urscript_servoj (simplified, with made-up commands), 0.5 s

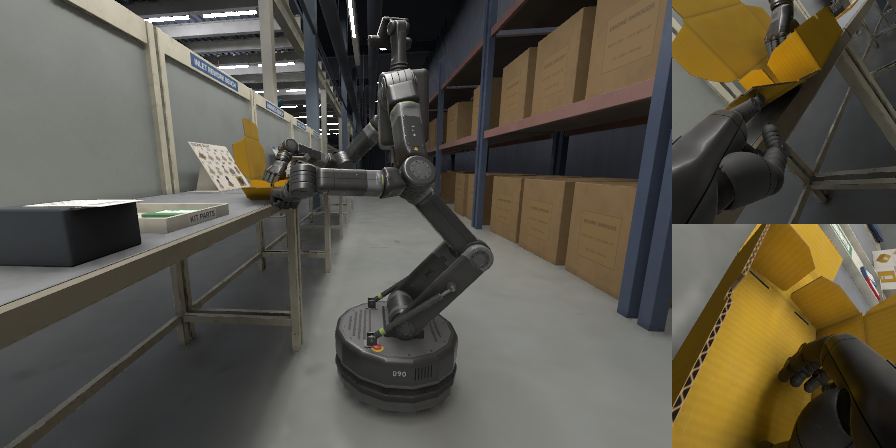R joints 45 15 -42 84 59 -73 -50, 511 -7 838, 21 0 -98, 6 100 2, 60, tips 14 9 124, 20 82 125, 4 86 125, -13 87 122, -28 89 109. L joints -8 31 21 93 99 -75 -80, 369 331 791, 29 -42 -86, -48 71 -51, 0, tips 31 -83 87, 27 -144 97, 6 -40 64, -10 -38 58, -21 -38 54. Torso joints 301. Base. Camera 102 1261 938, 12 -98 -18, -99 -11 -2
right: servoj([0.7825, 0.2610, -0.7415, 1.4579, 1.0287, -1.2683, -0.8800])
right: rq_move(96)
right: set_thumb([0.014, 0.009, 0.124])
right: set_index([0.020, 0.082, 0.125])
right: set_middle([0.004, 0.086, 0.125])
right: set_ring([-0.013, 0.087, 0.122])
right: set_little([-0.028, 0.089, 0.109])
left: servoj([-0.1450, 0.5479, 0.3656, 1.6179, 1.7238, -1.3047, -1.3982])
left: rq_move(255)
left: set_thumb([0.031, -0.083, 0.087])
left: set_index([0.027, -0.144, 0.097])
left: set_middle([0.006, -0.040, 0.064])
left: set_ring([-0.010, -0.038, 0.058])
left: set_little([-0.021, -0.038, 0.054])
set_torso([0.301])
set_base([0.000, 0.000, 0.0000])

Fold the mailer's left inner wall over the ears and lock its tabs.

right: servoj([0.7778, 0.2584, -0.7535, 1.4435, 1.0102, -1.2651, -0.8783])
right: rq_move(91)
right: set_thumb([0.016, 0.009, 0.124])
right: set_index([0.021, 0.085, 0.125])
right: set_middle([0.004, 0.085, 0.125])
left: servoj([0.2712, 0.6258, 0.1206, 1.4070, 1.8167, -1.5585, -1.3897])
left: set_index([0.027, -0.150, 0.087])
left: set_ring([-0.010, -0.038, 0.059])
left: set_little([-0.020, -0.037, 0.055])
